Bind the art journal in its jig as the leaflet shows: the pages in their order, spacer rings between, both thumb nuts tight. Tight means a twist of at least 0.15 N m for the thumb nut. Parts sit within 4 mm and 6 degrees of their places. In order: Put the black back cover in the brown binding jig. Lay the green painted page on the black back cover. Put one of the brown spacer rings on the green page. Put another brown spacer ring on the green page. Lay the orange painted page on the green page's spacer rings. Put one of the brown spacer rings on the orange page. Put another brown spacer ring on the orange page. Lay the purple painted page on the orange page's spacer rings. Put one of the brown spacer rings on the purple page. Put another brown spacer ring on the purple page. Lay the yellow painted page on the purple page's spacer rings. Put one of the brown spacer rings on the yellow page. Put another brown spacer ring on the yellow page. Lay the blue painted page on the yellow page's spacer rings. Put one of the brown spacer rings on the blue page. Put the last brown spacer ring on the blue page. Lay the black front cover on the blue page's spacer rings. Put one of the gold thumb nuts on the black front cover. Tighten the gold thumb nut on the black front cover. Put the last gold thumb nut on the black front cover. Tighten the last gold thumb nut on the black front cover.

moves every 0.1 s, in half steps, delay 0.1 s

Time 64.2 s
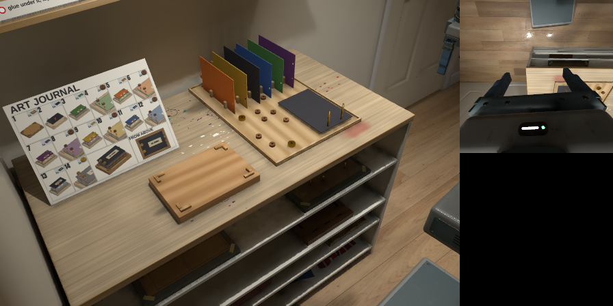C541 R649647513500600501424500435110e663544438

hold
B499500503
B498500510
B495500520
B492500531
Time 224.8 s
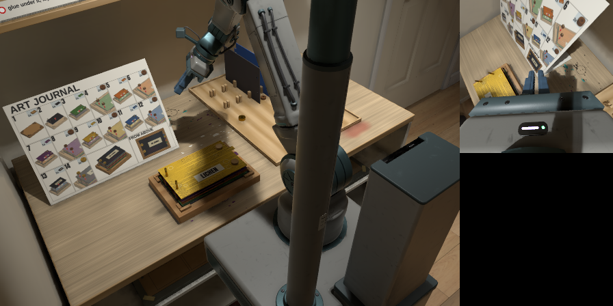C541 R452656510436576491489503599007e506559446

R496500509
hold
hold
hold
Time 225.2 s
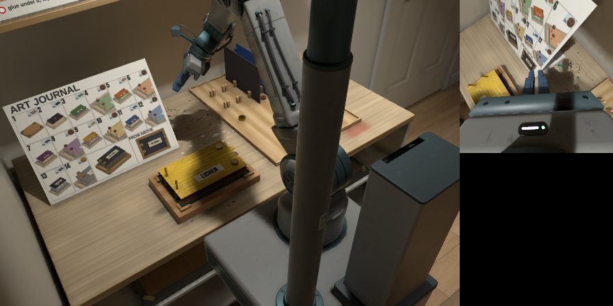C541 R450656514438579497495500600007e505559446

hold
hold
B498500504
B496500510
B493500519
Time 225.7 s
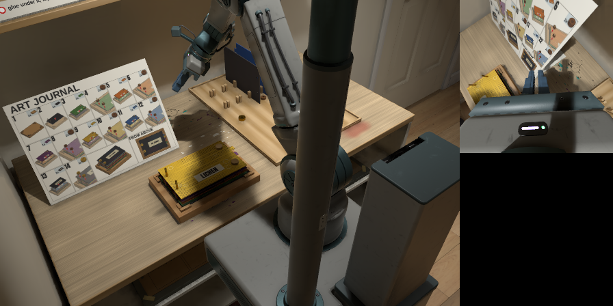C541 R450656513438579496494500600007e505559446

B489500528
R500500498 B486500535
R499498496 B483499542
B481499548
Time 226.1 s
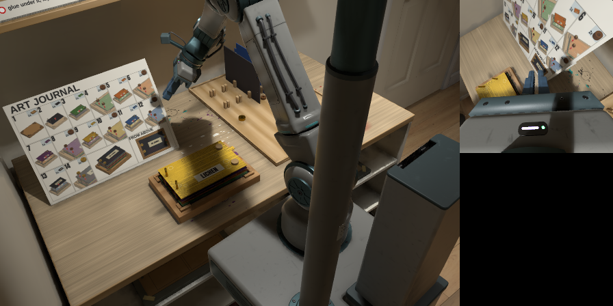C541 R443656501439579491486500599007e504559440

B478499554
B476499559
B473498566
R500500498 B471498571
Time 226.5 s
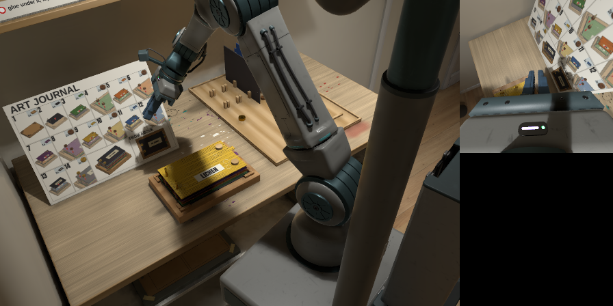C541 R433656476441579482471500596007e503559426

B469498575
B468497578
B467497582
B466497584
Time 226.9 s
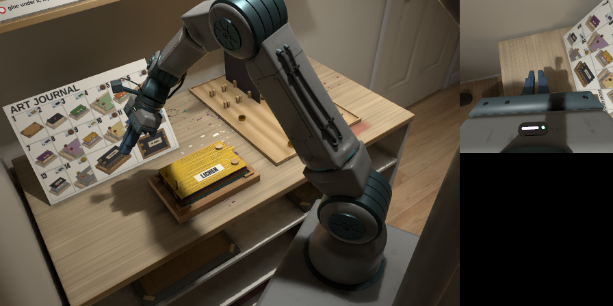C541 R425656439447579469450500587007e504559406

B465497584
B464497586
B464497586
B464497586
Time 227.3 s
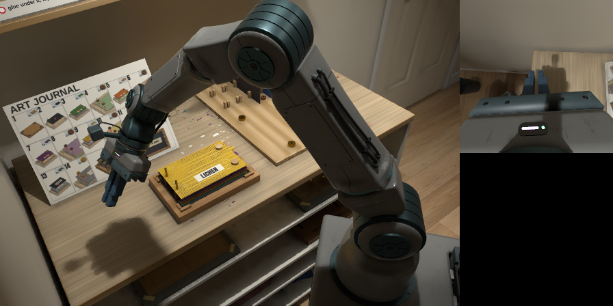C541 R426656396456579457430500571007e511559384

B465497585
B466497582
B466497580
B467497577
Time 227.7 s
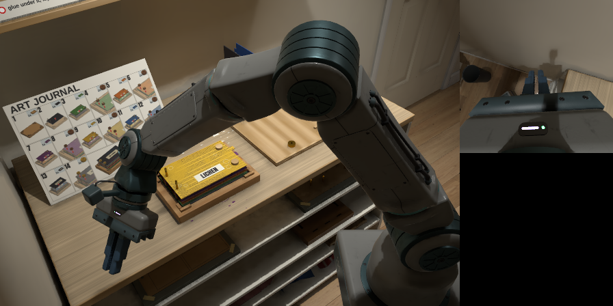C541 R439656355468579447414500552007e524559365

B469497573
B471497568
B473497563
B475498558
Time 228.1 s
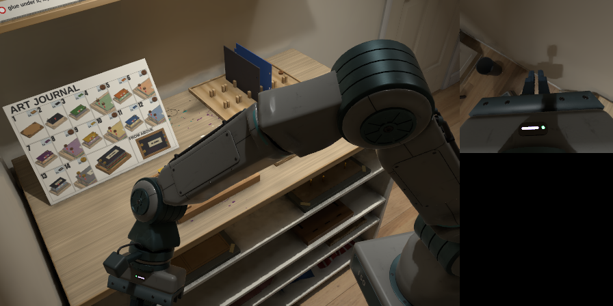C541 R455656326479579442406500534007e539559351

B477498552
R498500502 B480498547
B483498542
B486498534
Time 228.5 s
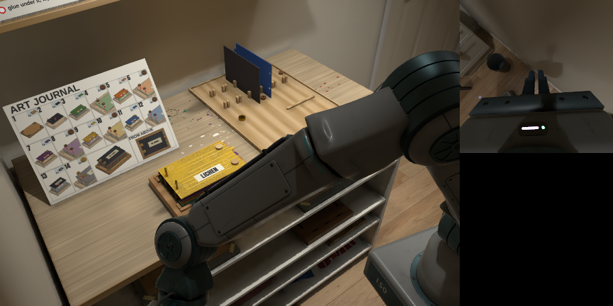C541 R475656303490579439401500517007e552559343

B488499527
R498500502 B491499520
B495499514
R498500502 B498499507
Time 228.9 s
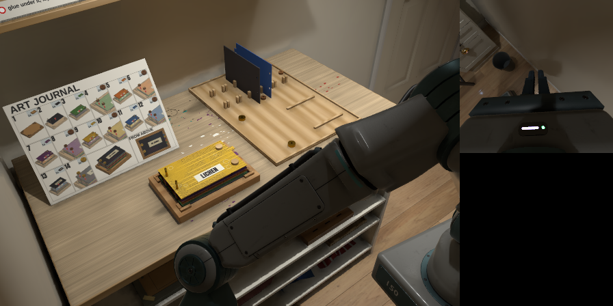C541 R484656296494579439400500510007e559559340

B496499499
B488499490
B477499478
R503498503500502500500 B467500463
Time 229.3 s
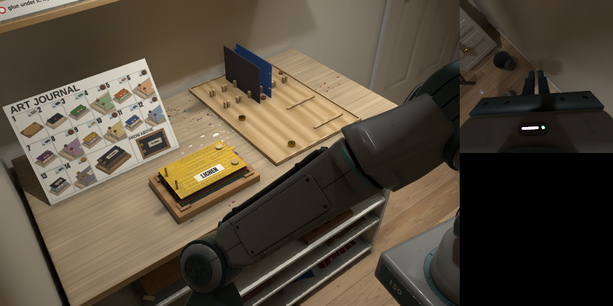C541 R486656296494579439400500510007e561559341

B458501449
R499498504 B451502439
B444504433
R500500502 B438505428
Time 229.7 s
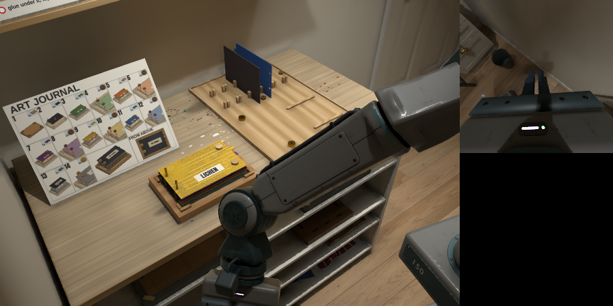C541 R496656322486579440403500523007e574559354

R500500502 B433505426
B430506426
B429507424
B430507425
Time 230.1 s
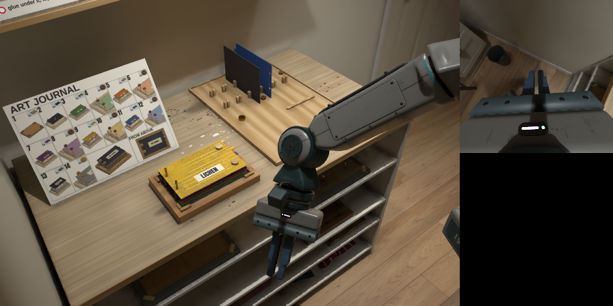C541 R515656359474579444409500542007e597559374

B432506430
B434506436
B439505441
B445505448
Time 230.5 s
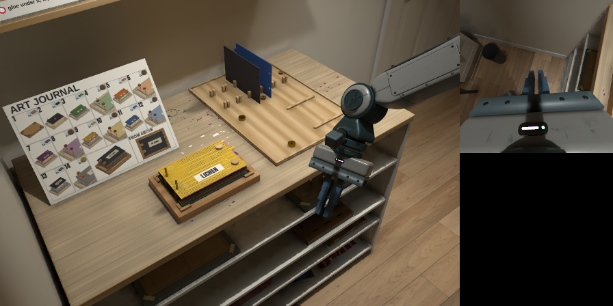C541 R542656392463579451420500560007e625559389

B452504456
B460503465
R500500498 B470503475
R497502497 B480502483
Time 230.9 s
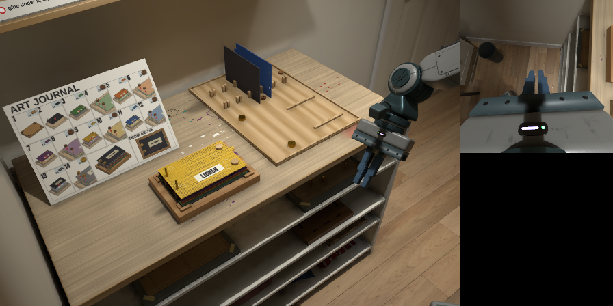C541 R563655410457579456429500570007e647559396

R495502497 B490502493
B500502497
B510502491
B520502477
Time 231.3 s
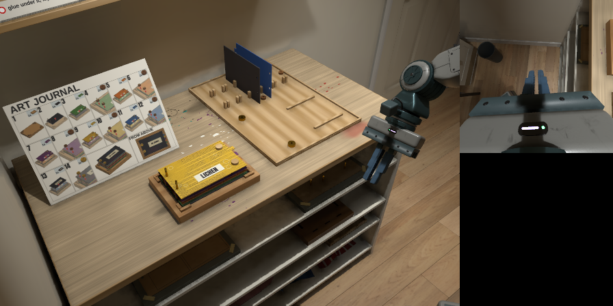C541 R567655411456579457430500572007e653559397

R498502502 B529501462
R499502504 B538499447
B547498438
R499500504 B554497433
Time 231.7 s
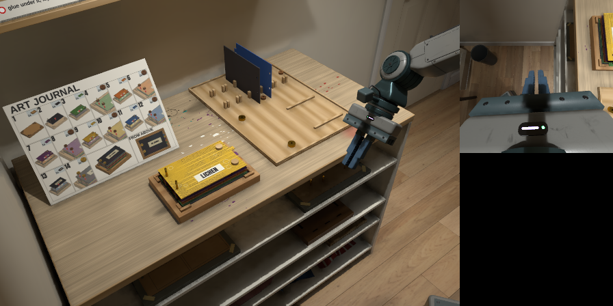C541 R558656423453579460435500576007e643559404

B560496429
R500500502 B564495424
B568494422
B571494421
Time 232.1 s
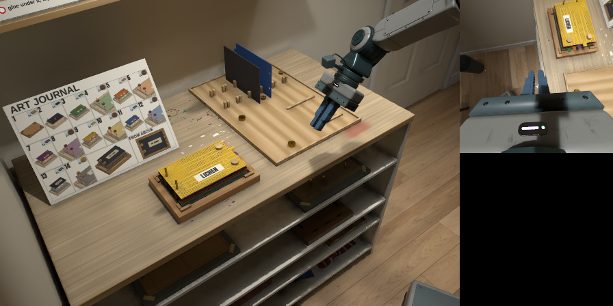C541 R544656465446579470452500588007e625559425

B572493422
B570493424
B568493428
B564494436
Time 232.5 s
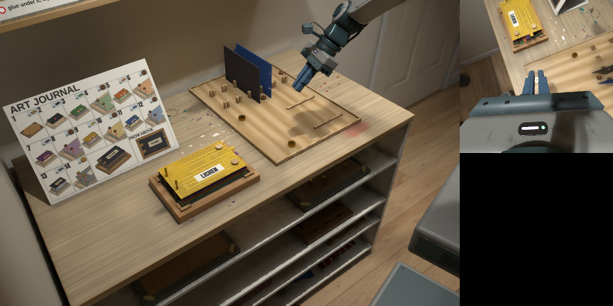C541 R538656512441579483473500596007e609559454

B560495442
B553495450
B546496457
R502498498 B537497467
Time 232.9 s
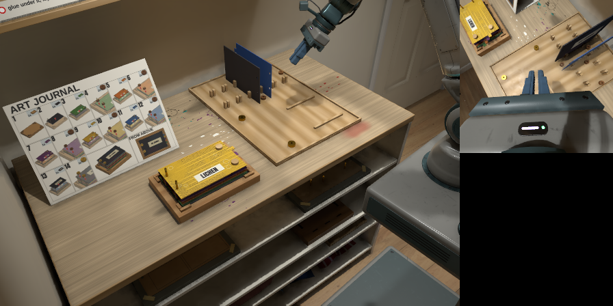C541 R541656550439579494490500599007e600559482

R499498496 B528497477
B518498485
R499498496 B508498495
hold
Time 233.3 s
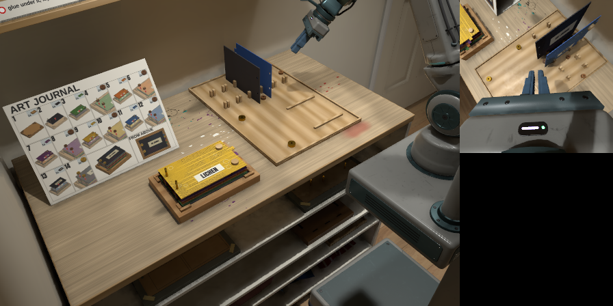C541 R543656564439579498497500600007e597559496

hold
hold
hold
hold
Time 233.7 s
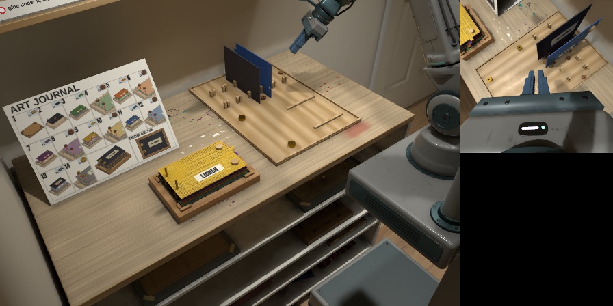C541 R542656564439579497496500600007e597559495

hold
hold
hold
hold
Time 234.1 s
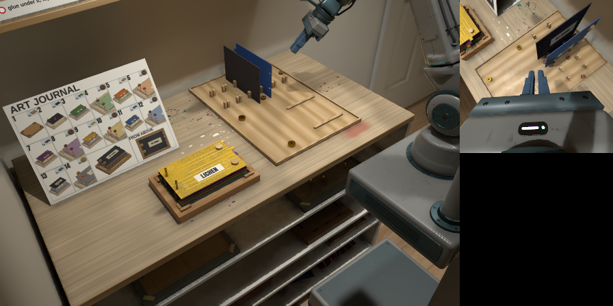C541 R543656564439579498497500600007e597559496

B500500500
B507500501
B519500502
B529500506
B528501513
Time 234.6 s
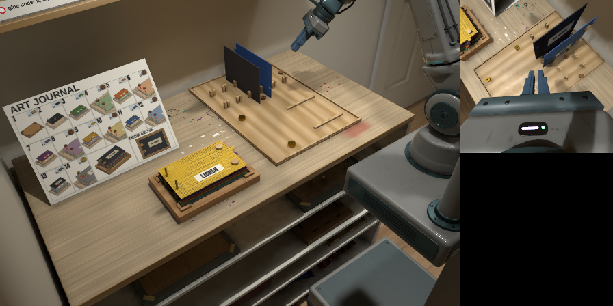C541 R543655568438579499498500600007e596559499

B516501513
hold
hold
hold
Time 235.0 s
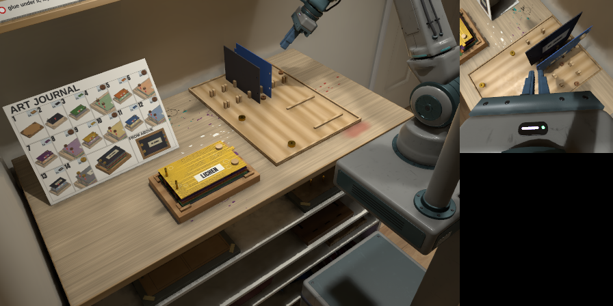C541 R535656572439579497495500600007e590559504

hold
hold
hold
hold
